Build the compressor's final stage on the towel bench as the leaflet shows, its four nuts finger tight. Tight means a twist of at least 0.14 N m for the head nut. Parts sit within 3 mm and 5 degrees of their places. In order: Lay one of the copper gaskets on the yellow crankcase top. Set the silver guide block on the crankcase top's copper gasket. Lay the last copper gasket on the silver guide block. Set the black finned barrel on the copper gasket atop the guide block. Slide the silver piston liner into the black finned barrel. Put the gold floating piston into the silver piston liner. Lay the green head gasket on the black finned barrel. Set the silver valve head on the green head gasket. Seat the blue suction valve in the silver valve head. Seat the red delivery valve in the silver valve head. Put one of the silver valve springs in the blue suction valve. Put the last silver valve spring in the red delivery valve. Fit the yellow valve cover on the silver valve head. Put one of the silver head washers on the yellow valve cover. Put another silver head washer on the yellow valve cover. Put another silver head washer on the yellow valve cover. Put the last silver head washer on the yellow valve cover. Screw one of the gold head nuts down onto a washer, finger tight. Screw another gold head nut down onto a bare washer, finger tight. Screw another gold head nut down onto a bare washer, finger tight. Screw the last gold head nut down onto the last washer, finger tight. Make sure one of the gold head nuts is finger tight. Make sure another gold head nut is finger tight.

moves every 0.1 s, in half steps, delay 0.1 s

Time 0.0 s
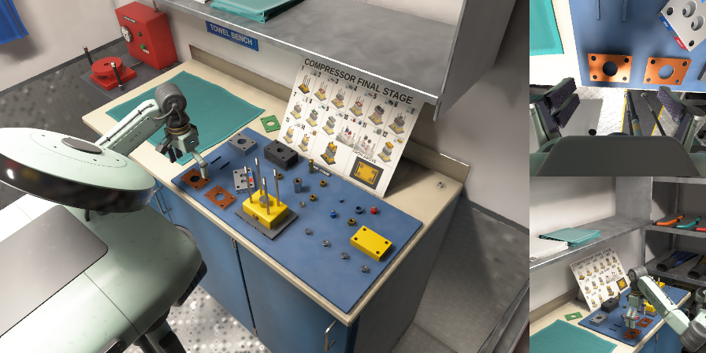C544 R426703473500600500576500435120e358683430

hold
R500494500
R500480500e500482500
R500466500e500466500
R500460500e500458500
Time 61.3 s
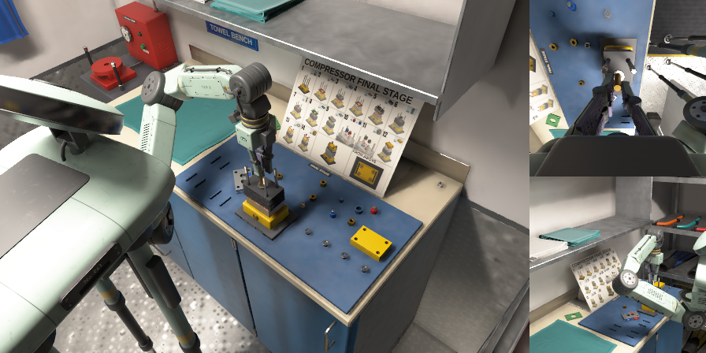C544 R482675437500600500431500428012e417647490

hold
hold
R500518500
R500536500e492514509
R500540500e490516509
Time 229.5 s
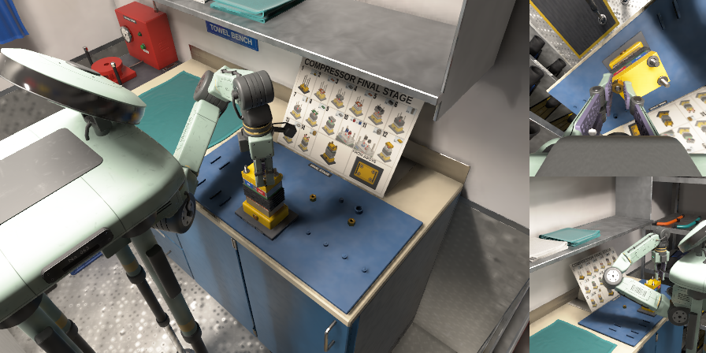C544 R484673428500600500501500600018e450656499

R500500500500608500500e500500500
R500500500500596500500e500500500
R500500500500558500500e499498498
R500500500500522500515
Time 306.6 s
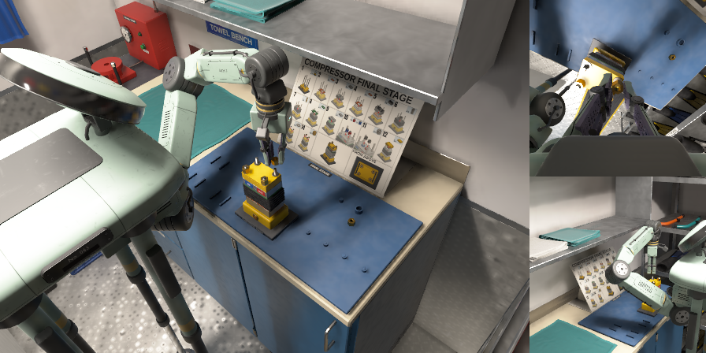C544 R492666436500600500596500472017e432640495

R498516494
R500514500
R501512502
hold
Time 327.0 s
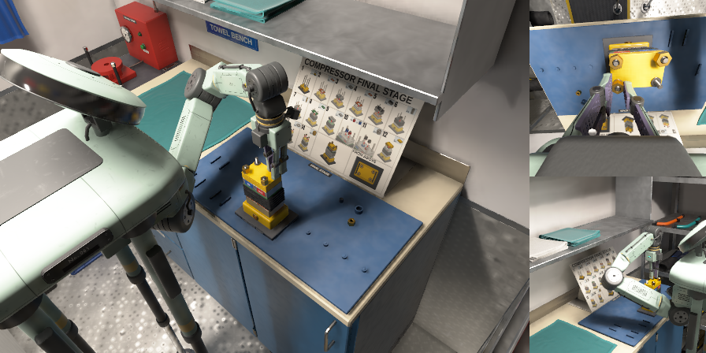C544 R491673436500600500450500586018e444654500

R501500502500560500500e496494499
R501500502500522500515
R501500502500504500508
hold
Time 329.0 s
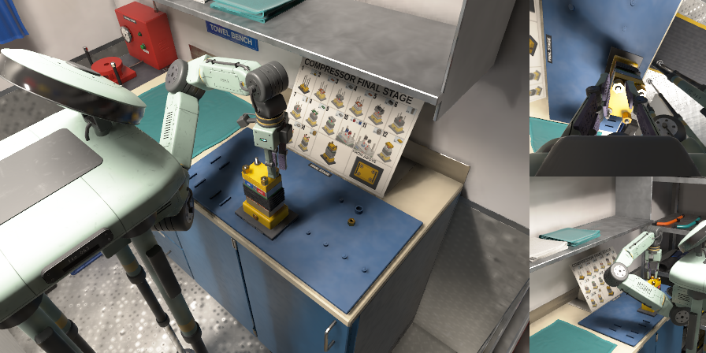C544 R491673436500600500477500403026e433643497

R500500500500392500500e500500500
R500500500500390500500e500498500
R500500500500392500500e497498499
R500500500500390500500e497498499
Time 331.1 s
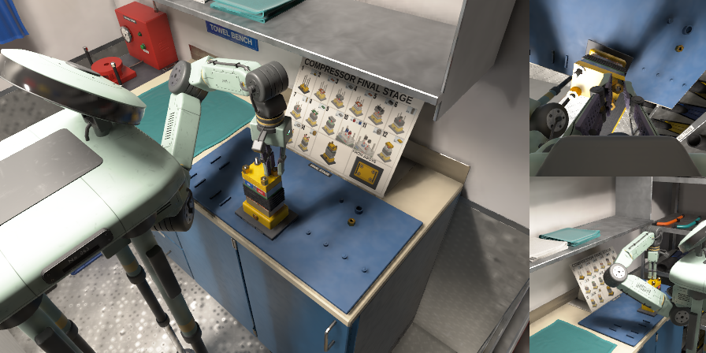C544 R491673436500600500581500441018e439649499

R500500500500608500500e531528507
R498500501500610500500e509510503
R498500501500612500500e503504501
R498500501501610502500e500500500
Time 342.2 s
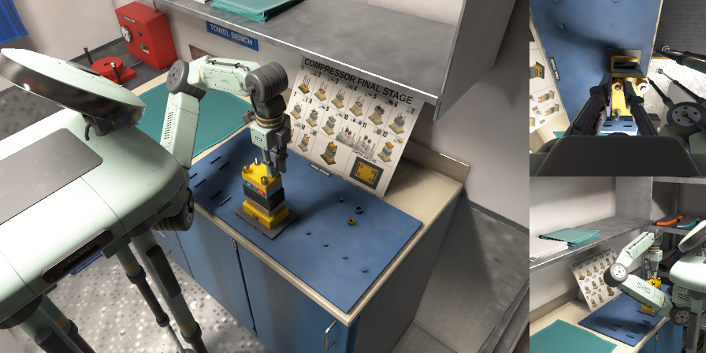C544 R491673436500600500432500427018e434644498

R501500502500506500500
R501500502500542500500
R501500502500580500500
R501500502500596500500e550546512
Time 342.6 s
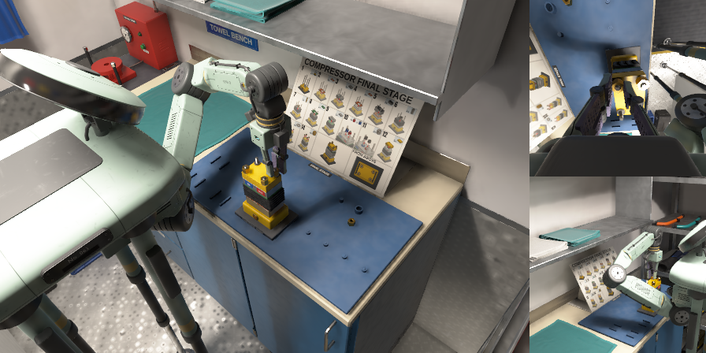C544 R491673436500600500413500450017e440650500

R501500502500602500500e520518504
R501500502500600500500e500500500
R501500502500594500500e509508501
R500500500500562500500
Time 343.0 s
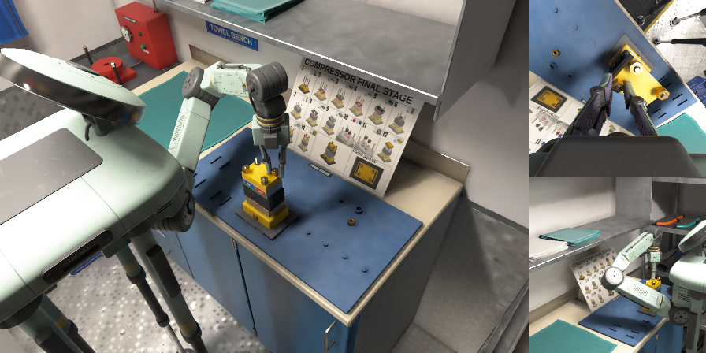C544 R491673436500600500402500521018e443653501

R500500500500522500500
R500500500500510500500e496496499
R500500500500512500500e489488497
R500500500500514500500e489488497
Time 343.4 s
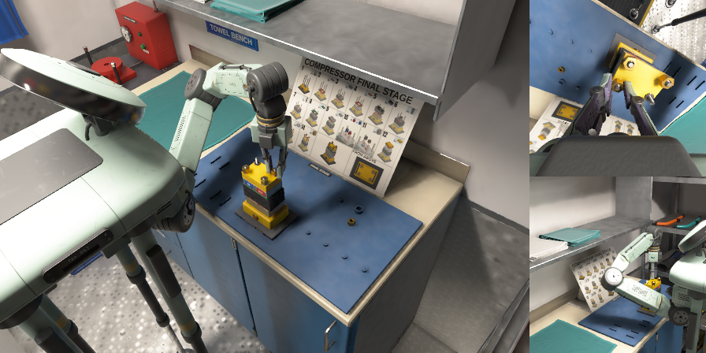C544 R491673436500600500406500533019e443653501

R500500500500512500500
R500500500500508500500e497496499
hold
hold
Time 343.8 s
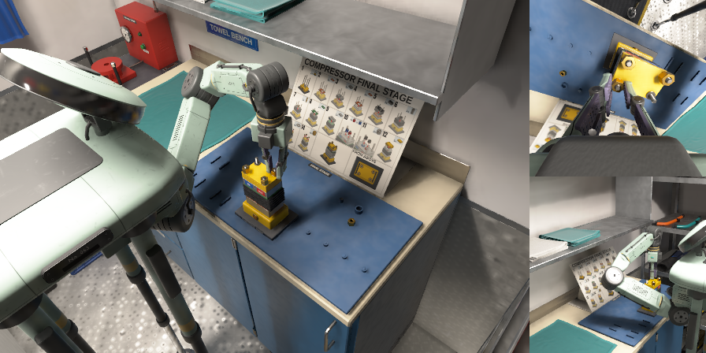C544 R491673436500600500407500538019e442652500

hold
hold
R500500500500528500500e513512502
R500500500500552500500e509508501
R500500500500560500500e508506500
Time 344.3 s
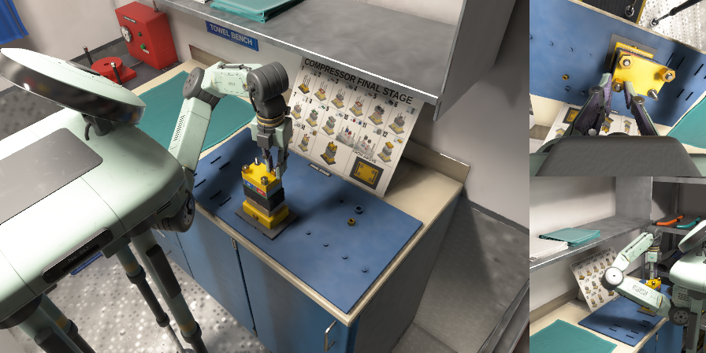C544 R491673436500600500417500555020e443653500

R500500500500554500500e500500500
R503500501500534500500
R503500501500512500500e496496499
R503500501499506498500
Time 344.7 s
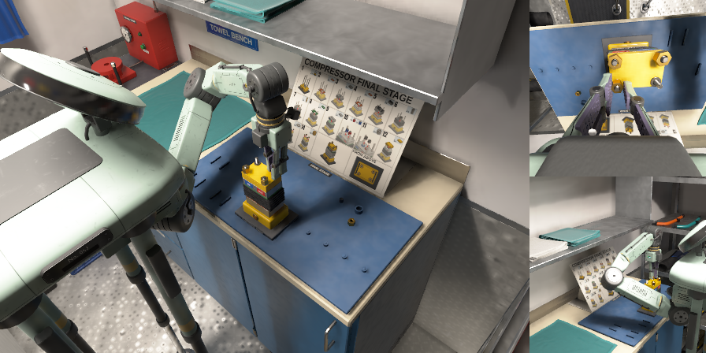C544 R491673436499600500434500575018e443653500

R503500501499508498500
R503500501500512500500
R503500501500510500500
R503500501502506499500
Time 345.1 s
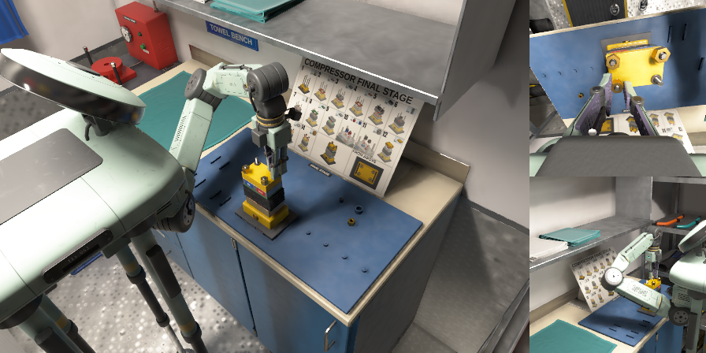C544 R491673436499600499440500580018e444654501

hold
hold
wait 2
R503500501500498500515
R503500501500498500508
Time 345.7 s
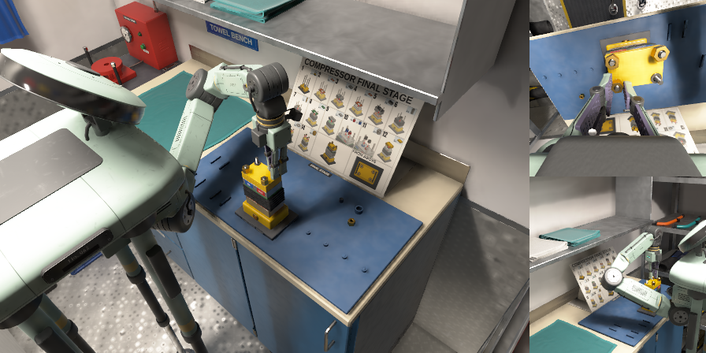C544 R491673436500600500441500580019e445654501

hold
hold
hold
hold
R500478500
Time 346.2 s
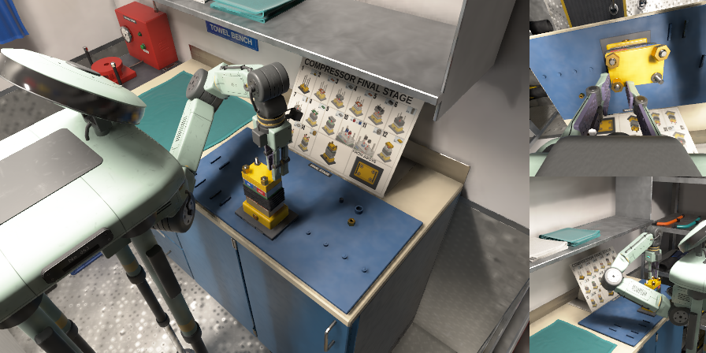C544 R492673436500600500440500580026e445654501

R504462499e496472487
R518470498e502474487
R535490499500498500500e515488489
R558516499500496500500e530498489
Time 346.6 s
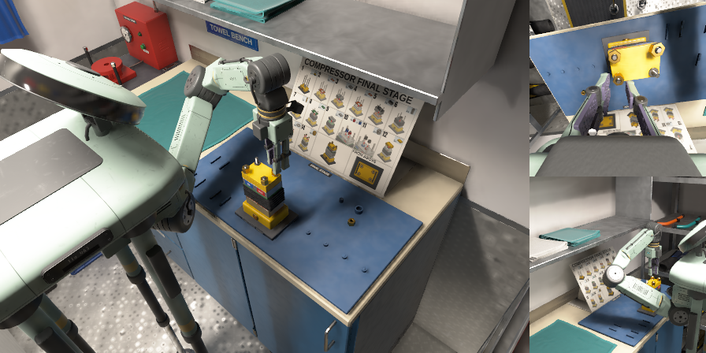C544 R494667436500600500440500580026e446650498

R572536496499492498505
R575548491499490498500
R577558486499490498503
R574564483501490497500e546514486
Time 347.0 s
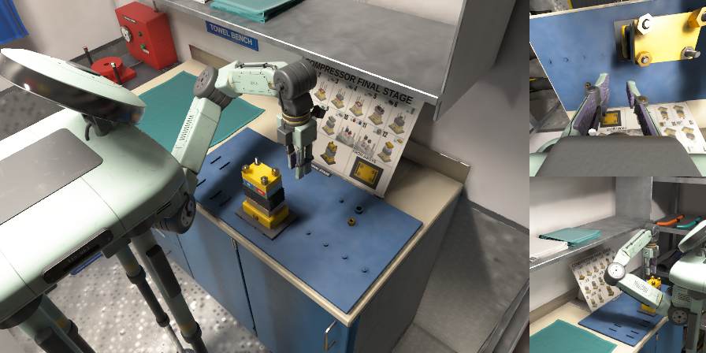C544 R510676435499600500435500576031e456653495

R572566482501488497500e543512484
R571568480499488498500e545518484
R571570480499488498500e547522481
R569568480499488498500e547524481
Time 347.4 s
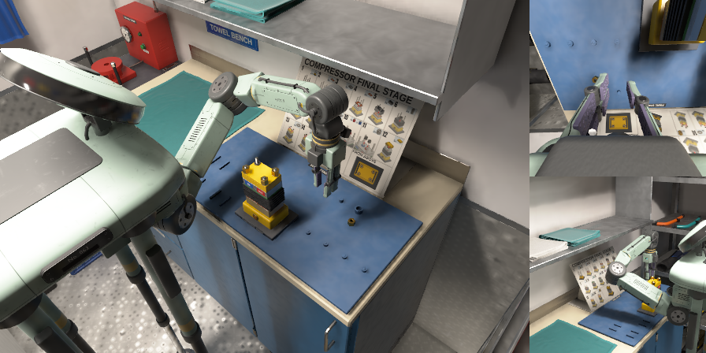C544 R526691431499600500429499570029e466656491

R566562482499490498500e544522480
R554554485499492498505
R538540488499494498500
R521520493499496498500
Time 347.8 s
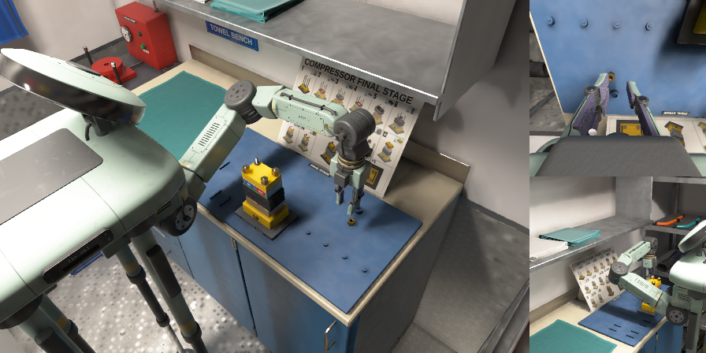C544 R539703427499600500424499565032e475661487

R506506498499498498497
R500500500
hold
hold
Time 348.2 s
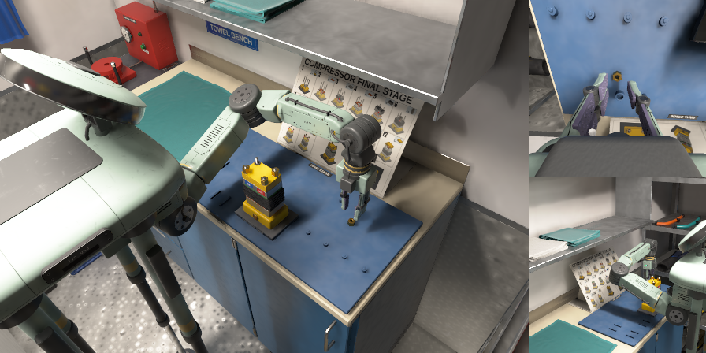C544 R540705427500600500423500564031e475661487

hold
hold
R502520499500496500500
R501540497502492499500
R501546497500492500500
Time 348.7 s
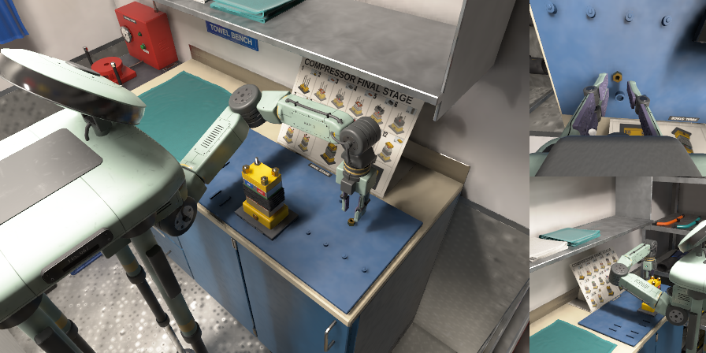C544 R541709427500600500421500562031e476663488

R500540500500496500500e500514506
R500532500e499508504
R500524500
R500514500
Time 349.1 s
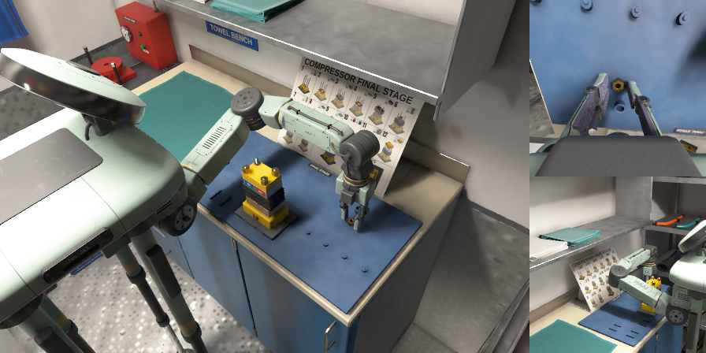C544 R541716426500600500420500560031e476666489

hold
hold
R500500500500500500478
R500500500
hold
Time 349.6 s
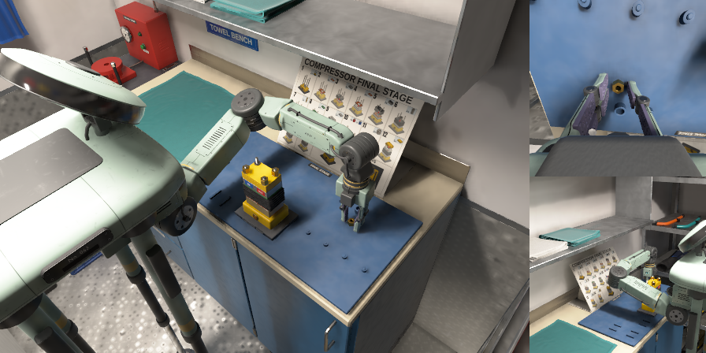C544 R541717426500600500420500560027e476666489

hold
hold
hold
hold
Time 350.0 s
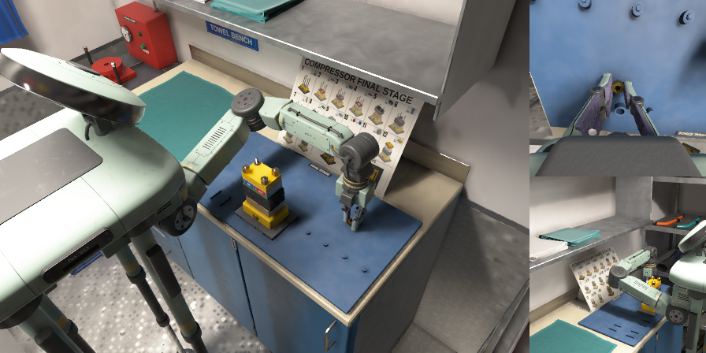C544 R541717426500600500420500560018e476666489

hold
R495472504500490500500
R487446506500478500500
R476440512500458500500e471456503
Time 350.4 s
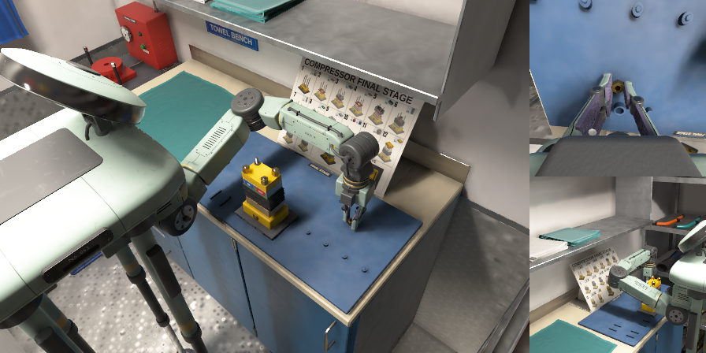C544 R540713427500600500417500556018e475663489

R466446517500438500500e458448507
R462452518500430500500e459458509
R462456518500430500500e467484515
R462460518499430503500e467488515
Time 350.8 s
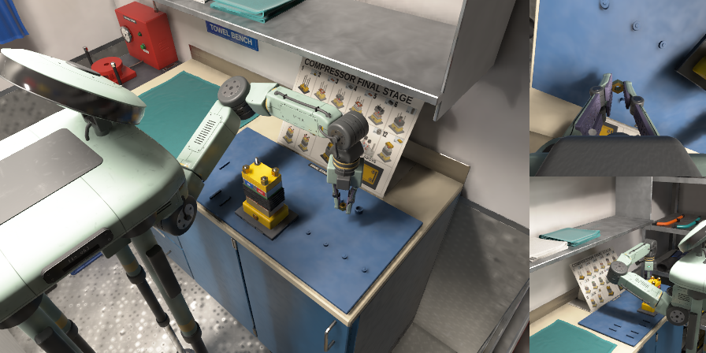C544 R532701430501600500401501513018e466655491

R460462521499428503500e460478513
R460460521501428502500e464486513
R460460519500428500500e464484511
R462464518501430502500e464486511
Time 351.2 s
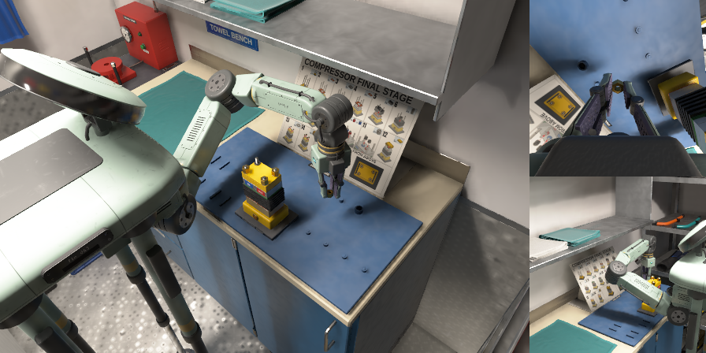C544 R524692435501600500408501460018e457651494

R460462519501428502500e463486509
R460462519500428500500
R460464521500428500500e456480505
R460462519498428501500e460488506
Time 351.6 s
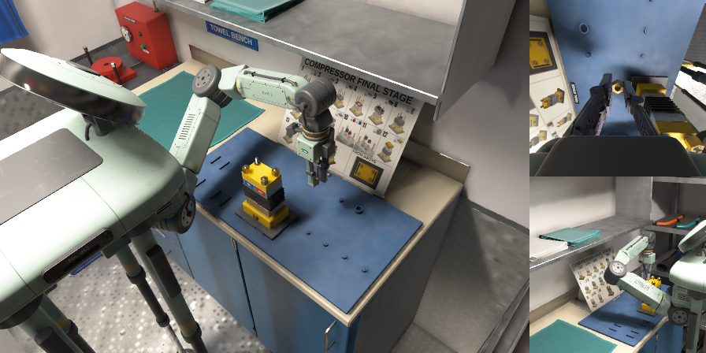C544 R515684439501600500443501418018e447647496

R462464518499430503500e467494508
R460466519501430502500e464492507
R458466519500428500500e454482502
R457468518500428500500e456488501
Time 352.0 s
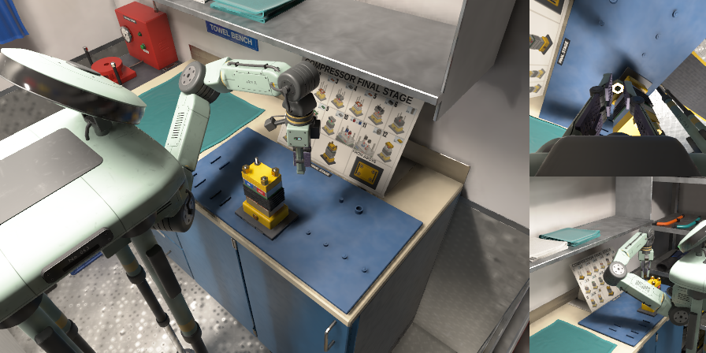C544 R506676443501600500494500400018e438645497

R459470517501428502500e453484498
R459472515499430503500e453484498
R454472514498430501500e454488500
R454476514500430500500e456496501
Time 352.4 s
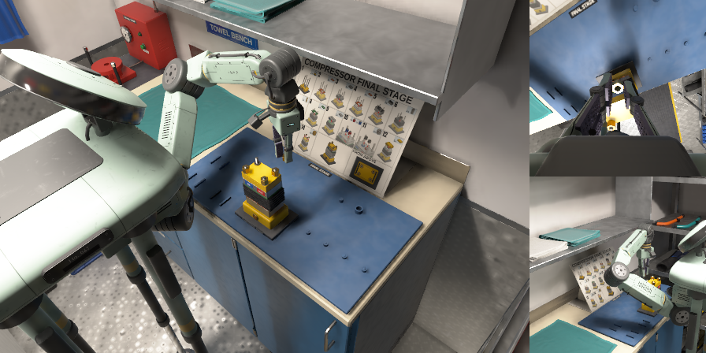C544 R496669447500600500547500412018e428642497

R452480513501428502500e453494498
R453484510501430502500e445488492
R452488509500432500500e451496497
R460492506500444500500e460500498
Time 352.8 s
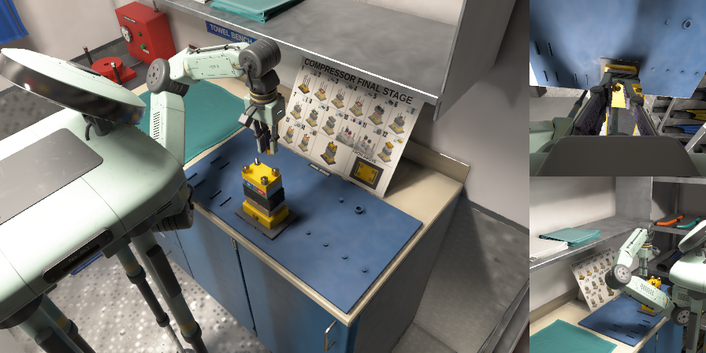C544 R486665449501600500586500449018e416641496

R470496505499458503500
R484498501499476503500
hold
hold
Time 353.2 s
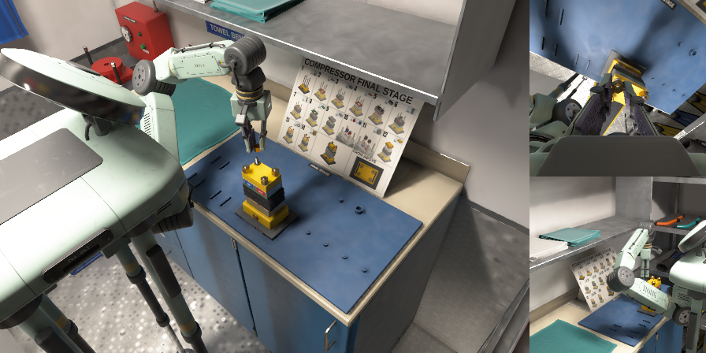C544 R480664450500600500596500473018e411640495

hold
R500500500
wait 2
R496510489
R493520479e511512509
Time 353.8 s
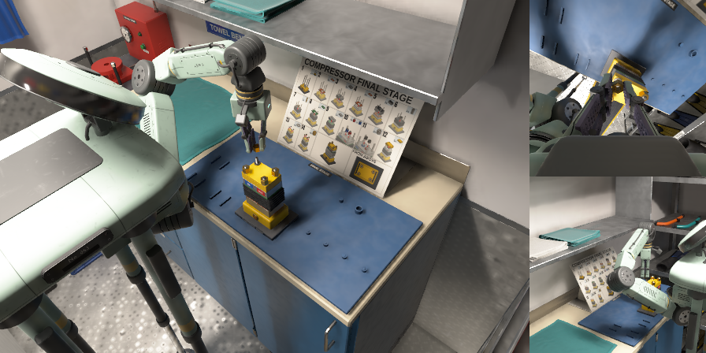C544 R480665450500600500596500473018e411640495

R496518487e520522517
R499514496e517522516
R500514500
R500512500
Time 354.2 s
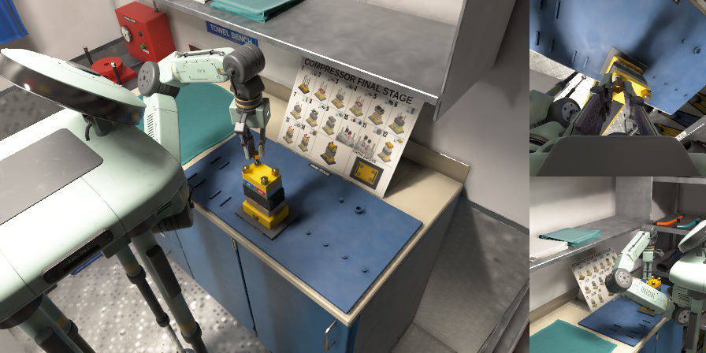C544 R479669447500600500596500473018e414644498

R500506500
R500502500
hold
hold
